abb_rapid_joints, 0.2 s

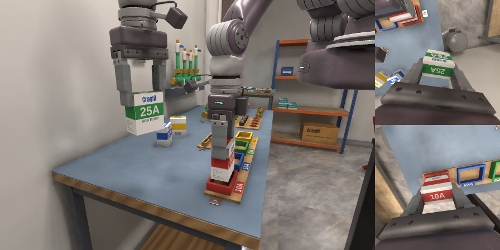R joints -62 63 11 63 1 43 -119, 302 266 952, -2 0 -100, 0 -100 0, 65. L joints 23 44 -7 108 0 36 -44, 447 353 1066, 0 0 -100, 37 93 0, 65. Torso joints 846. Base. Camera 209 671 1121, 39 -88 -28, -91 -41 0
T_ROB_R: MoveAbsJ [-61.8,63.1,11.1,62.8,1.0,43.4,-119.2], vmax, fine, tool0;
T_ROB_R: g_MoveTo 65.2;
T_ROB_L: MoveAbsJ [22.8,43.6,-7.1,107.7,-0.1,35.7,-44.3], vmax, fine, tool0;
T_ROB_L: g_MoveTo 65.3;
Set_torso [845.7];
Set_base [0.0,0.0,0.0];

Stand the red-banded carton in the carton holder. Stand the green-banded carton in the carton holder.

T_ROB_R: MoveAbsJ [-62.2,63.5,11.1,62.5,0.0,43.3,-118.1], vmax, fine, tool0;
T_ROB_R: g_MoveTo 62.5;
T_ROB_L: g_MoveTo 63.9;
Set_base [0.1,0.0,0.0];
